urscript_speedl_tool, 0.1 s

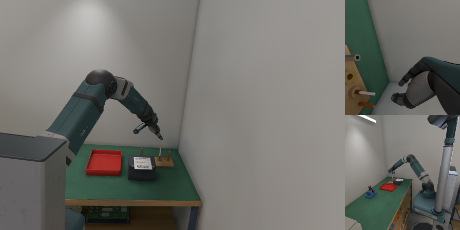R -8 454 1260, 58 78 24, -26 -10 96, 11, tips 15 28 124, 15 65 125, 6 44 74. Base. Camera 594, 3 26 97, 99 -13 0

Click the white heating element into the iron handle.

speedl(in_tool([0.008, -0.034, 0.029, 0.00, 0.00, 0.00]), a=5)
rq_move(225)
set_thumb([0.000, 0.000, 0.000])
set_index([0.000, 0.000, 0.000])
set_middle([0.000, 0.000, 0.000])
set_base([0.000, 0.000, 0.00])
